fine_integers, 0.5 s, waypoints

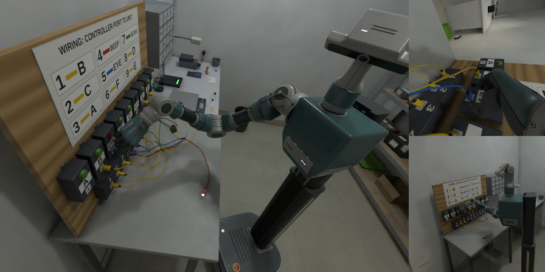R 678 -231 1018, 67 -27 -69, 39 92 1, 17, tips 16 25 124, 15 70 125, 7 44 66, -10 41 59, -22 41 53. Base. Camera 610 337 1562, -32 -69 -65, -94 30 15
67799,-23051,101801,4700,22976,-1850,1676,1592,2507,12404,1538,6968,12513,684,4398,6603,-991,4062,5924,-2213,4065,5326,0,0,0

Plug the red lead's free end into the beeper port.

65924,-22284,104511,4707,22994,-1844,1856,1587,2359,12399,1467,6973,12524,634,4368,7423,-985,4053,6561,-2164,3958,5926,-13,11,-1
